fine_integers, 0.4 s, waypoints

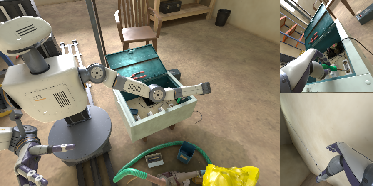R 498 53 818, 46 89 1, 80 -43 41, 96, tips 15 -12 123, 21 106 124, 4 106 125, -13 107 122, -28 104 102. L 147 758 395, -9 -24 -97, 95 26 -16, 9, tips 15 -33 124, 23 -55 124, 6 -60 126, -10 -43 56, -22 -41 51. Base. Camera 702 199 1200, -65 27 -71, 41 91 -2
49807,5327,81795,-14045,-13242,-18494,9600,1496,-1203,12307,2111,10564,12424,395,10632,12533,-1254,10667,12163,-2812,10436,10223,14742,75790,39543,18350,24380,-3806,895,1505,-3346,12444,2331,-5456,12408,619,-6025,12595,-999,-4272,5569,-2216,-4147,5080,0,0,0

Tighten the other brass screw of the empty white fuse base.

49809,5304,81812,-14050,-13240,-18490,9600,1492,-1200,12307,2112,10562,12425,393,10631,12533,-1256,10666,12164,-2814,10435,10224,14922,75823,39433,18352,24375,-3801,0,1500,-4413,12140,2281,-5234,12328,585,-5274,12300,-1022,-4298,5628,-2185,-4149,5086,4,-2,-2
